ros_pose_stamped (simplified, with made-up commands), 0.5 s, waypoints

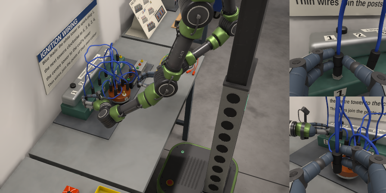R 372 75 168, 90 41 -17, 43 -89 14, 10, tips 0 -15 144, 12 12 145, -12 12 145. L 605 249 117, 94 -28 -19, -30 -95 -6, 11, tips 0 15 145, 12 -14 146, -12 -13 146. Base. Camera -203 1419 1420, 28 -68 -68, -93 -38 0
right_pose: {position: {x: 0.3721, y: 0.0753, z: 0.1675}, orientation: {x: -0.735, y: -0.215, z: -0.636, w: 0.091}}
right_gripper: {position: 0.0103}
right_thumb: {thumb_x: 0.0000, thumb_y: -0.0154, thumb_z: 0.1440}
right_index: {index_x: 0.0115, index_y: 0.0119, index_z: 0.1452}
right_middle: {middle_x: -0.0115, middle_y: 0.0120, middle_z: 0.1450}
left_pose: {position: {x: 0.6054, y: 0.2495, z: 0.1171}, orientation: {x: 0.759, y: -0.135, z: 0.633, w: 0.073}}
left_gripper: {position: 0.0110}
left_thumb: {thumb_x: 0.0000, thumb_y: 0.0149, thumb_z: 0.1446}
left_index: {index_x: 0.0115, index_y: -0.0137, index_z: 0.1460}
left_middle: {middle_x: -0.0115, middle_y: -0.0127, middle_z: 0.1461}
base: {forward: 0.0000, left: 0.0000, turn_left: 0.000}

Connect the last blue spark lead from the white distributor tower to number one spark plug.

right_pose: {position: {x: 0.3715, y: 0.0751, z: 0.1680}, orientation: {x: -0.735, y: -0.215, z: -0.636, w: 0.091}}
right_gripper: {position: 0.0000}
right_thumb: {thumb_x: 0.0000, thumb_y: 0.0003, thumb_z: 0.1375}
right_index: {index_x: 0.0115, index_y: -0.0037, index_z: 0.1376}
right_middle: {middle_x: -0.0115, middle_y: -0.0030, middle_z: 0.1383}
left_pose: {position: {x: 0.6041, y: 0.2491, z: 0.0983}, orientation: {x: 0.760, y: -0.134, z: 0.632, w: 0.073}}
left_gripper: {position: 0.0000}
left_thumb: {thumb_x: 0.0000, thumb_y: -0.0122, thumb_z: 0.1295}
left_index: {index_x: 0.0115, index_y: 0.0088, index_z: 0.1345}
left_middle: {middle_x: -0.0115, middle_y: 0.0104, middle_z: 0.1346}
base: {forward: 0.0000, left: 0.0001, turn_left: 0.000}
